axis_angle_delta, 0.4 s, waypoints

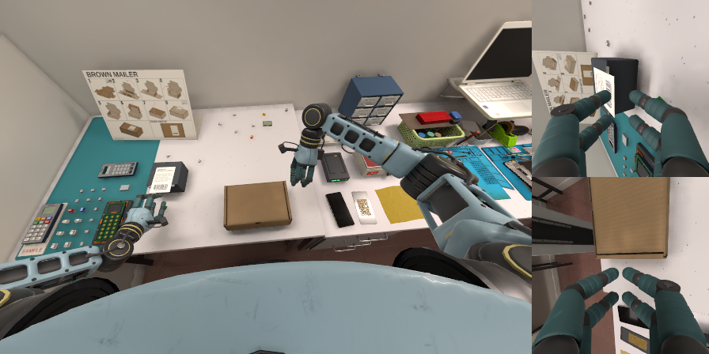R 397 -141 950, -46 18 -87, 88 -3 -48, 4, tips 18 -9 130, 19 10 131, -19 10 131, -19 -10 131. L 396 371 885, 87 -3 -50, -50 1 -87, 22, tips 19 19 131, 19 -19 131, -19 -19 131, -19 19 131. Base. Camera 119 -5 1486, 49 -4 -87, -8 -100 0

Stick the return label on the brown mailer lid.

right position: 0.0 0.0 0.0; gripper: 0.4; thumb: 0.0 -0.1 0.0; index: 0.0 0.0 0.0; middle: 0.0 0.0 0.0; ring: 0.0 0.0 0.0
left position: 5.1 -0.1 -0.7; rotation: 0.06 0.12 -0.99 0.4; gripper: 2.2; thumb: 0.0 0.0 0.0; index: 0.0 -0.1 0.0; middle: 0.0 0.0 0.0; ring: 0.0 0.0 0.0
base: 0.0 0.0 0.0
